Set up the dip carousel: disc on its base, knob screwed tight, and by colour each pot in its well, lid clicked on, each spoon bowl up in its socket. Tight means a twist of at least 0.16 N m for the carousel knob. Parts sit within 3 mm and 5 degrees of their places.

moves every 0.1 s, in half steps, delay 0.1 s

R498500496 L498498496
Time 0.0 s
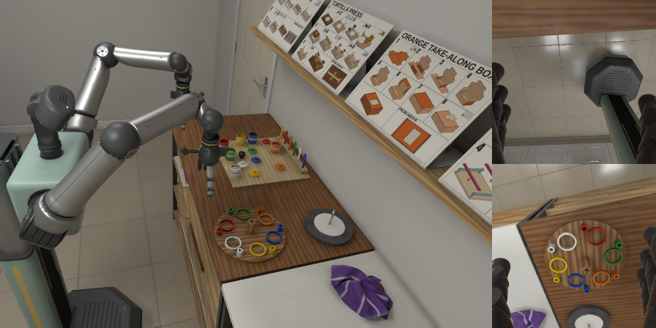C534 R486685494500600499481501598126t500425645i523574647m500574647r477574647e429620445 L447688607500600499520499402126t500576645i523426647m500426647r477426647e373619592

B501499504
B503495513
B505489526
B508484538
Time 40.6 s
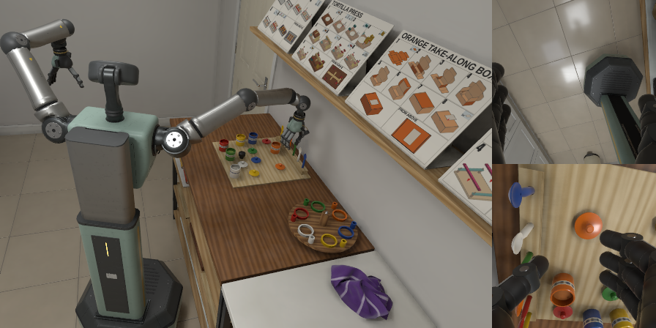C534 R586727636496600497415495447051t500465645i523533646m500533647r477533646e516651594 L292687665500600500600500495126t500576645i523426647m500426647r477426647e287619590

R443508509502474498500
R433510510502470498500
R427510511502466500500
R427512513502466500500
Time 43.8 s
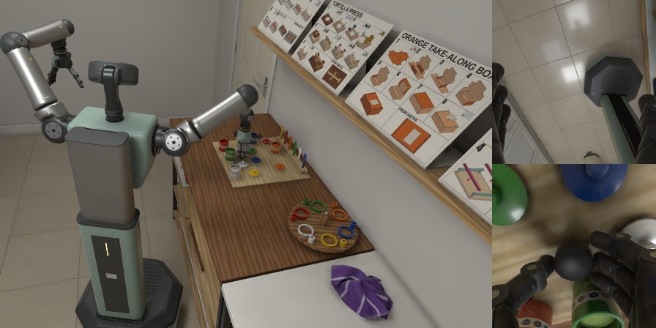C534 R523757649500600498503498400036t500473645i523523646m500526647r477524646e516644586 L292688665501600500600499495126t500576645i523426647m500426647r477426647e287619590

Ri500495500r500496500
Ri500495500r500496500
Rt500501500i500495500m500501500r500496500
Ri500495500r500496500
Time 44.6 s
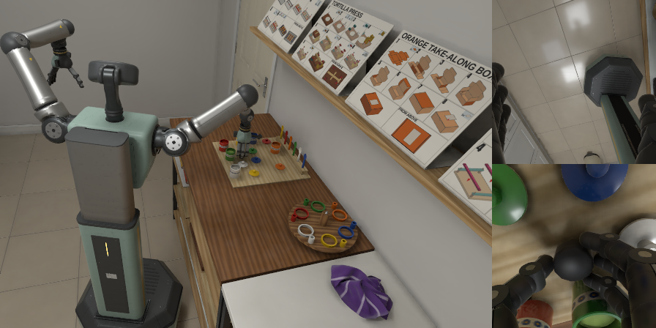C534 R523757649500600498503498400038t500471645i523515647m500527646r477514646e516644586 L292688665501600500600499495126t500576645i523426647m500426647r477426647e287619590

Rr500496500
Rr500495500
Rr500494500
Rr500494500
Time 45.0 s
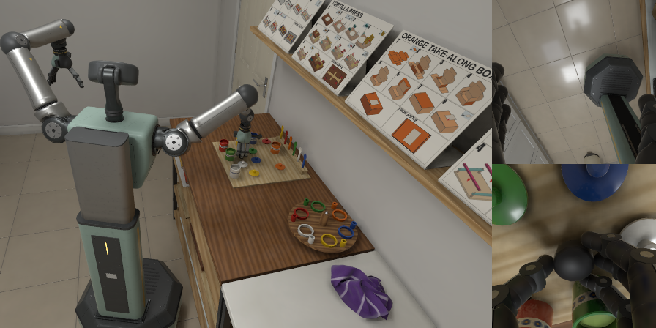C534 R523757649500600498503498400038t500472645i523516647m500527646r477510647e516644586 L292688665501600500600499495126t500576645i523426647m500426647r477426647e287619590

Rt500502499r500499499
R500498498t500507498i500497499m500498500r500497498
Rt500512497i500494498m500495499r500495497
Rt500512497m500495499r500494497
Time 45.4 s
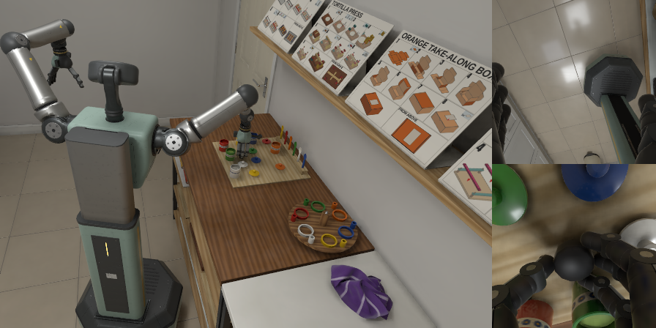C534 R523757649500600498503498400036t500473645i523515647m500527646r477509647e516644586 L292688665501600500600499495126t500576645i523426647m500426647r477426647e287619590

Rt500510497i500494498
R500498498i500493498m500494499r500494498
hold
hold
R502478496
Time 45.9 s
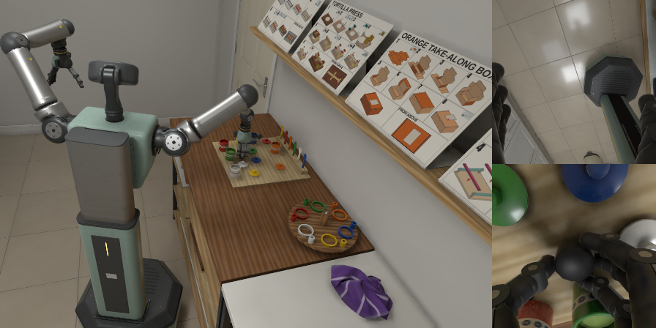C534 R524757649500600498503498400034t500474645i523515647m500526646r477508646e516644586 L292688665501600500600499495126t500576645i523426647m500426647r477426647e287619590

R505458489500498500500
R519442470500496500500
R535436449500492500500
R550446429500490500500
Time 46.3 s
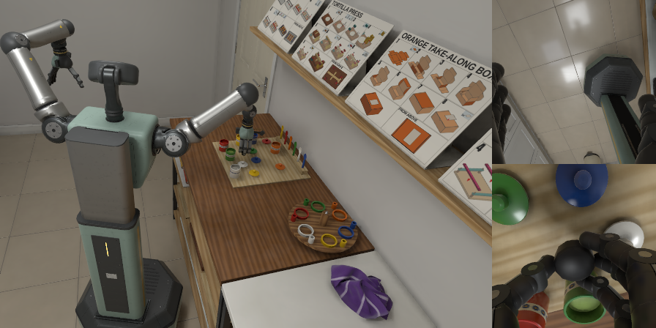C534 R527748645500600498505498400034t500474645i523514647m500526646r477507646e516640581 L292688665501600500600499495126t500576645i523426647m500426647r477426647e287619590

R559464418498490500500t500512497
R564476414498490500500t500510497i500494498m500495499r500496498
R564482416500490498500t500512497i500493498m500494499r500495498
R564486414498490498500t500510497i500494498m500495499r500496498
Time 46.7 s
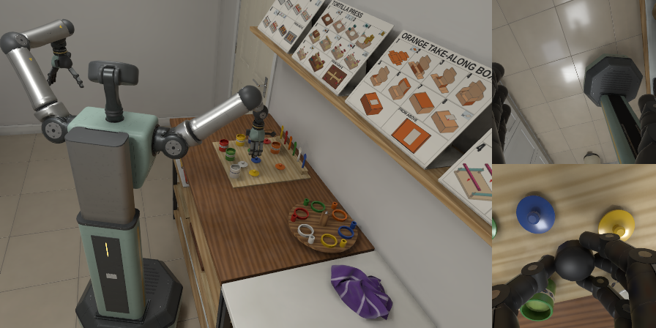C534 R540741628499600498513498401034t500474645i523514647m500526646r477507646e518636565 L292688665501600500600499495126t500576645i523426647m500426647r477426647e287619590

R564486412498490498500
R564486412500490498500
R562486412500490498500
R562486412498490500500
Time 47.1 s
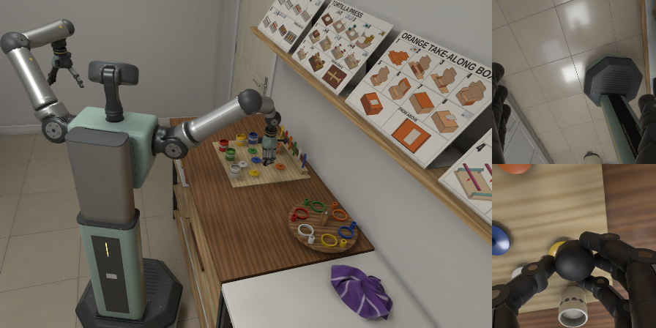C534 R554738609500600498521498402034t500474645i523514647m500526646r477508646e517633551 L292688665501600500600499495126t500576645i523426647m500426647r477426647e288619590

R564488414498490500500
R564488414500490498500
R562486414500490498500
R562486412498490498500
